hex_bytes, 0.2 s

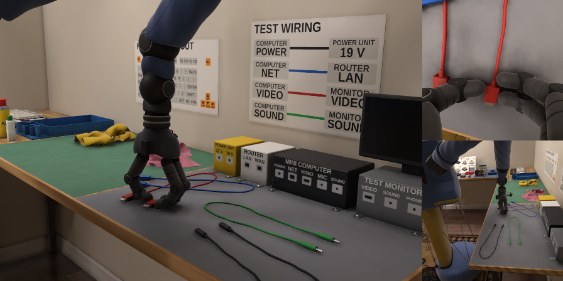R -123 344 950, -2 100 -4, 89 0 -46, 15, tips 0 -21 158, 15 14 158, -15 19 159. Base. Camera 345, 0 20 98, 100 -1 0

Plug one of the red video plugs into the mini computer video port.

800800800800800800E488008008008007F3803800800800800800800
